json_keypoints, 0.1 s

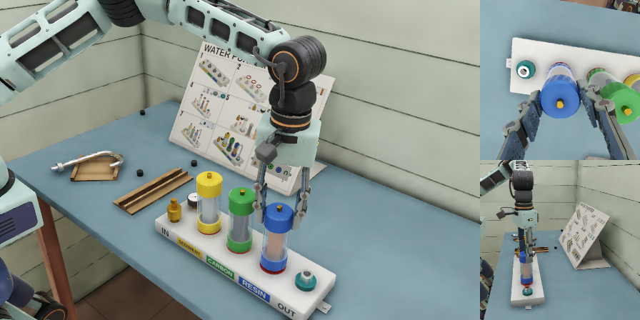R 355 -469 1001, 0 0 -100, -41 91 0, 51. Base. Camera -163 -768 1471, 68 52 -52, 63 -78 4
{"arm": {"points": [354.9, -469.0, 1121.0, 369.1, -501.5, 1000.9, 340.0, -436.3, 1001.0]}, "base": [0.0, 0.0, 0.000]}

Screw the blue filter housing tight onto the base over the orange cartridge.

{"arm": {"points": [354.2, -469.6, 1121.0, 371.4, -508.1, 1000.9, 336.3, -431.1, 1001.0]}, "base": [0.2, 0.0, 0.000]}
